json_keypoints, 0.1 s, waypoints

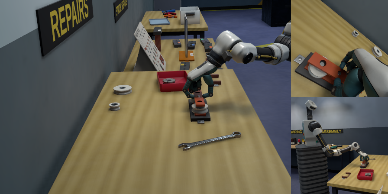R 526 -347 46, 5 4 -100, 72 -70 1, 15, tips 18 25 107, 18 66 109, 6 45 63, -10 43 56, -22 42 51. Base. Camera 1541 541 534, -62 -71 -33, -75 66 -4
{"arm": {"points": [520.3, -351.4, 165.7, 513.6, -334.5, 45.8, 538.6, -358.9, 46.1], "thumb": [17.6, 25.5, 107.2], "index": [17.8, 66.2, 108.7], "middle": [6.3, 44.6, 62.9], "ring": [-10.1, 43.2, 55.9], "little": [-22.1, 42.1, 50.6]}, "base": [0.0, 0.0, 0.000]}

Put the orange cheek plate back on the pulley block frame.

{"arm": {"points": [520.9, -351.7, 158.0, 518.5, -339.8, 38.1, 533.0, -354.1, 38.1], "thumb": [17.7, 34.6, 103.3], "index": [19.5, 54.9, 103.6], "middle": [6.3, 44.7, 62.8], "ring": [-10.2, 43.4, 55.8], "little": [-21.7, 42.1, 50.5]}, "base": [-0.5, -0.6, 0.001]}
